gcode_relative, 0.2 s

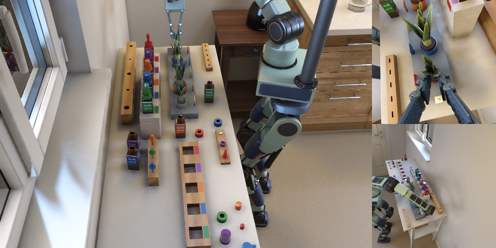R 519 -179 113, -16 51 -84, 95 30 0, 16. Base. Camera 106 1361 1067, 16 -70 -69, -97 -23 0

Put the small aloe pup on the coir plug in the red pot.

G91 G1 X0.1 Y0.0 Z-4.3 A1.0 B1.0 C0.0 S14.1
